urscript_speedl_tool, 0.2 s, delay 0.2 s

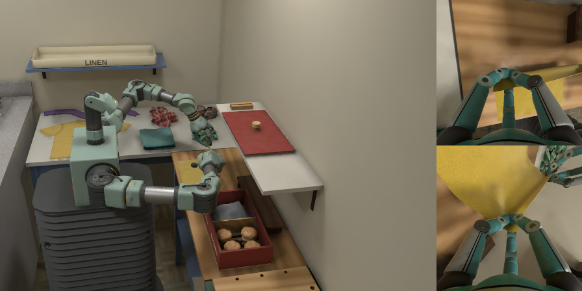R 43 1050 1704, 19 57 80, 39 -79 47, 0, tips 0 -6 147, 5 2 148, -3 8 149. L -4 1048 1909, 49 87 -10, 57 -40 -72, 0, tips 0 5 148, 6 -3 149, -7 -5 148. Base. Camera 1156, 2 49 87, 100 -4 0

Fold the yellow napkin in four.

speedl(in_tool([0.049, -0.032, -0.021, 0.02, -0.02, -0.06]), a=5) # right
rq_move(194) # right
set_thumb([0.000, 0.000, 0.000]) # right
set_index([0.000, 0.000, 0.000]) # right
set_middle([0.000, 0.000, 0.000]) # right
speedl(in_tool([-0.048, -0.028, -0.029, -0.02, 0.02, 0.00]), a=5) # left
rq_move(194) # left
set_thumb([0.000, 0.000, 0.000]) # left
set_index([0.000, 0.000, 0.000]) # left
set_middle([0.000, 0.000, 0.000]) # left
set_base([0.000, 0.000, 0.00])
